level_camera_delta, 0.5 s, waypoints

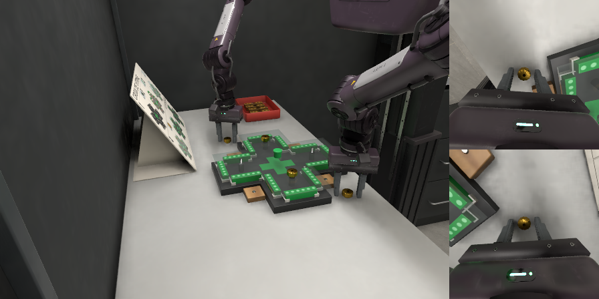R -17 496 1029, 1 100 0, -95 0 31, 44. L 292 497 678, 0 100 0, -97 0 23, 44. Base. Camera 511, -3 46 89, 100 6 0

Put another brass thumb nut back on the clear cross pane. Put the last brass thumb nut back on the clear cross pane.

R500500501500500500470 L499500501500501500470 B500500500
